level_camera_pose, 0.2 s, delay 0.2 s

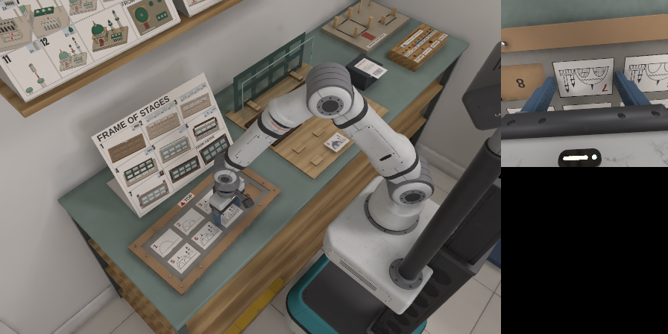R -49 1105 698, 0 100 0, -63 0 -78, 86. Base. Camera 1129, 2 78 62, 100 -2 0
R488776424500600500437500422086 B500500500

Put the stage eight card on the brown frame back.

R494764429500600500437500423092
